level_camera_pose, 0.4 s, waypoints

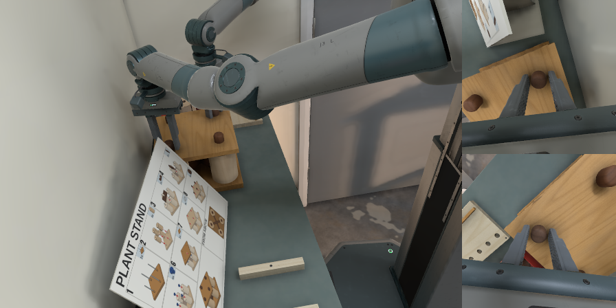R -125 593 963, 0 100 0, -67 0 -74, 38. L -253 592 798, 0 100 -1, -99 0 10, 38. Base. Camera 768, -7 63 77, 99 12 0
R469648491500600500433500426038 L437648450500600499401500510038 B500500500

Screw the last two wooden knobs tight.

R469648491500600500422500437000 L437648449500600499403500525000
